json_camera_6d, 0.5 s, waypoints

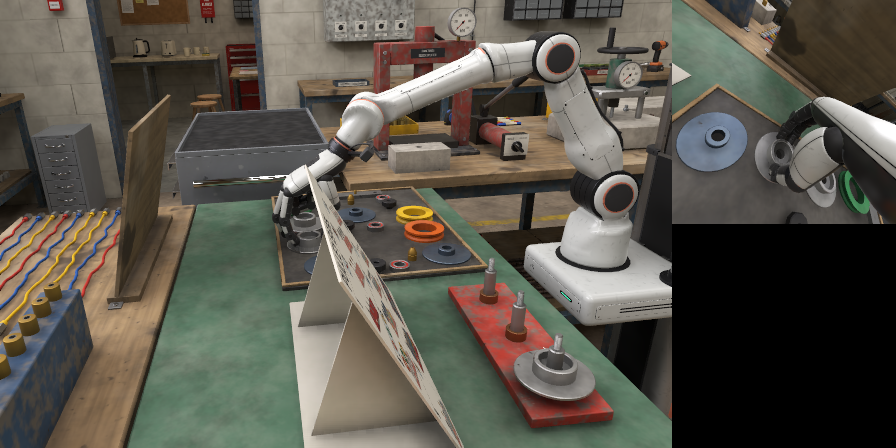R -59 25 1192, 4 93 37, -99 7 -9, 46, tips 22 34 176, 34 100 177, 9 102 177, -14 58 84, -30 58 76. Base. Camera 501, -3 -93 -37
{"arm": {"position": [-0.059, 0.025, 1.192], "rotation": [0.108, 0.369, -0.923, -0.994, 0.073, -0.087], "gripper": 0.046, "thumb": [0.022, 0.034, 0.176], "index": [0.034, 0.100, 0.177], "middle": [0.009, 0.102, 0.177], "ring": [-0.014, 0.058, 0.084], "little": [-0.030, 0.058, 0.076]}, "base": [0.000, 0.000, 0.000]}

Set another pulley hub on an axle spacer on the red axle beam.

{"arm": {"position": [-0.054, -0.002, 1.177], "rotation": [0.109, 0.370, -0.923, -0.993, 0.076, -0.087], "gripper": 0.032, "thumb": [0.024, 0.061, 0.169], "index": [0.032, 0.087, 0.174], "middle": [0.009, 0.087, 0.173], "ring": [-0.015, 0.061, 0.080], "little": [-0.030, 0.059, 0.073]}, "base": [0.000, 0.000, 0.000]}
